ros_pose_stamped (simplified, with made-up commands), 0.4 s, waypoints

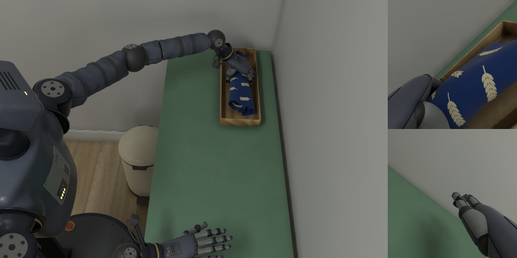R 492 -132 55, 51 17 -85, 84 14 53, 30, tips 55 104 75, 27 143 96, 4 154 102, -17 145 97, -40 120 88. L 671 550 23, 1 1 -100, -98 19 0, 54, tips 20 -13 124, 19 -88 125, 2 -76 127, -13 -78 121, -28 -83 109. Base. Camera 460 -511 1107, 2 61 -79, 100 -2 1
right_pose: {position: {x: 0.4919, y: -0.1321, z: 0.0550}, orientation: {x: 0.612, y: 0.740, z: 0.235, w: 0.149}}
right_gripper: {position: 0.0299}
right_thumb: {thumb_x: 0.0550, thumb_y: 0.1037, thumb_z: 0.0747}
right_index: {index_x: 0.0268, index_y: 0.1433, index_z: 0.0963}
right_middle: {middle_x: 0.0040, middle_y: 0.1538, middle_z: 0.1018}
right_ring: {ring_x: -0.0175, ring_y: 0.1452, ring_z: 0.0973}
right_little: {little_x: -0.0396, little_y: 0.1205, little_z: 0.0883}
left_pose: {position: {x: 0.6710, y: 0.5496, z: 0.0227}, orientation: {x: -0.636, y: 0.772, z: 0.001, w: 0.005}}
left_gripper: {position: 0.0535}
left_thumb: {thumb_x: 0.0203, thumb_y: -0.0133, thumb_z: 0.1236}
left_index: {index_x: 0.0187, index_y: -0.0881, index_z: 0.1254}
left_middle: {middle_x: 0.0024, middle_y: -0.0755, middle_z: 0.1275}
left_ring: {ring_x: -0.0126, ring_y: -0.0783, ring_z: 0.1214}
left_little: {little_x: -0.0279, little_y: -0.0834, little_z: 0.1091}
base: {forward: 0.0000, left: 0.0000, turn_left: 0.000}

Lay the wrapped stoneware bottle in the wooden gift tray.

right_pose: {position: {x: 0.4915, y: -0.1325, z: 0.0551}, orientation: {x: 0.612, y: 0.740, z: 0.236, w: 0.149}}
right_gripper: {position: 0.0295}
right_index: {index_x: 0.0268, index_y: 0.1437, index_z: 0.0960}
right_middle: {middle_x: 0.0039, middle_y: 0.1538, middle_z: 0.1018}
right_ring: {ring_x: -0.0177, ring_y: 0.1444, ring_z: 0.0976}
right_little: {little_x: -0.0402, little_y: 0.1229, little_z: 0.0849}
left_pose: {position: {x: 0.6701, y: 0.5497, z: 0.0234}, orientation: {x: -0.636, y: 0.772, z: 0.001, w: 0.005}}
left_gripper: {position: 0.0385}
left_thumb: {thumb_x: 0.0189, thumb_y: -0.0507, thumb_z: 0.1147}
left_index: {index_x: 0.0207, index_y: -0.0737, index_z: 0.1264}
left_middle: {middle_x: 0.0041, middle_y: -0.0546, middle_z: 0.1217}
left_ring: {ring_x: -0.0118, ring_y: -0.0738, ring_z: 0.1213}
left_little: {little_x: -0.0278, little_y: -0.0794, little_z: 0.1098}
